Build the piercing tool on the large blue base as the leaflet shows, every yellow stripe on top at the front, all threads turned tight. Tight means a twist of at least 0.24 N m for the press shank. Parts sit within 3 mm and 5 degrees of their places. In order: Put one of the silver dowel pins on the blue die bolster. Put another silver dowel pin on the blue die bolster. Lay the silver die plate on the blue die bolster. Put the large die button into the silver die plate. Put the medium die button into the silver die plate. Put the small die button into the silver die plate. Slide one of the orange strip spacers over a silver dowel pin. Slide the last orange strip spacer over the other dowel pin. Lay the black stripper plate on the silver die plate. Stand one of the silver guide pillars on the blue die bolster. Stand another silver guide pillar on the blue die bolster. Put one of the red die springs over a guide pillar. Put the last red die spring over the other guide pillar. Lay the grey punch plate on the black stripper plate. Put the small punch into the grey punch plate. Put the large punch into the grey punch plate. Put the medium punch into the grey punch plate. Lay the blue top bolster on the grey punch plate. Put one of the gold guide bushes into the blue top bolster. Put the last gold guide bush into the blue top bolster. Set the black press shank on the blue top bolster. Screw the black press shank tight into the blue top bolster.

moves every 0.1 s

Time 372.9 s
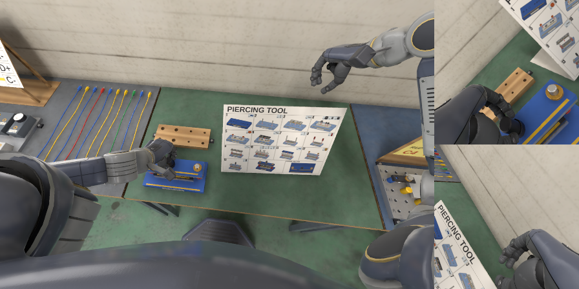C562 R572592344500600500464500593017t515531625i523563625m506563625r490540566l479539560e613588268 L458652315500600499471499404022t515472624i524436626m506435625r491460560l479461555e378574267 E508562

L500500499501474500500t501504500i500496500m500496500
L500500499501466500500t500505500i500494499m500495500r500500502l500500502e522556489
L500500499500458500500t499503500i499495499r500499504l501501502
L500500500500454501500l501501503
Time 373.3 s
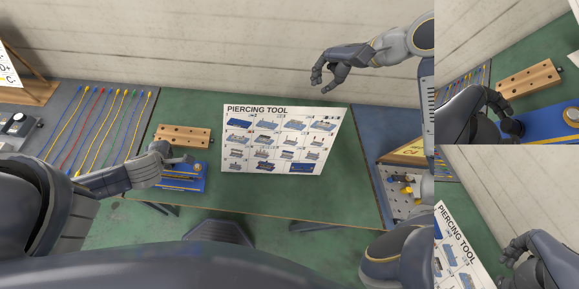C562 R572592344500600500464500593017t515531625i523563625m506563625r490540566l479539560e614588268 L458651315501600500526500403032t515477624i524430625m506430625r491460563l479461557e387596262 E508562

L500500499500460501500r499500503l500500502
L501500498499470501500l500499502
L500500498499483501500r500500502l500500501
Lr500500501l500500501
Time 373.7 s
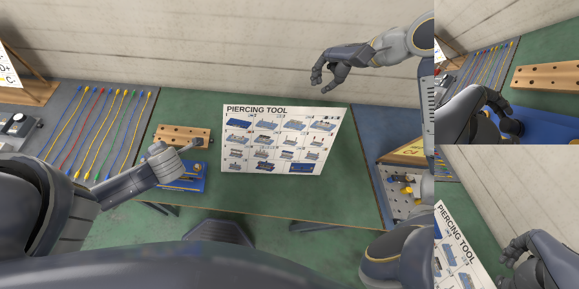C562 R572592344500600500464500593017t515531625i523563625m506563625r490540566l479539560e613588268 L457651315500600499560499420033t515477624i523429625m506430625r490460566l479461559e403614260 E508562

Ll500500501
L499500499
hold
hold
